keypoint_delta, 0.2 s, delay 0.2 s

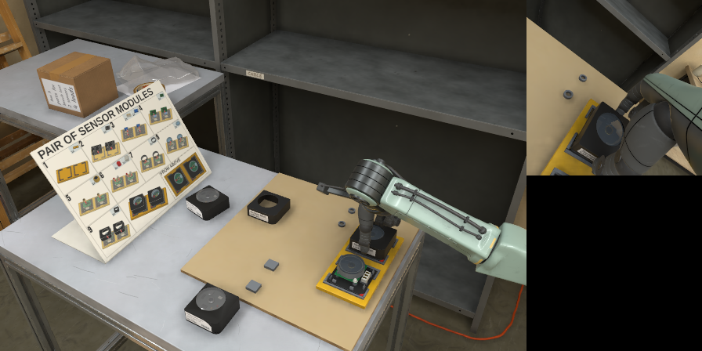R 225 770 845, 0 100 0, 54 0 84, 50, tips 20 9 149, 18 103 150, 8 54 76, -13 51 67. Base. Camera 829, -2 58 82, 100 3 0

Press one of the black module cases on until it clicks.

R500506500508500513492500488t502546491i506455491m500499501r500499501
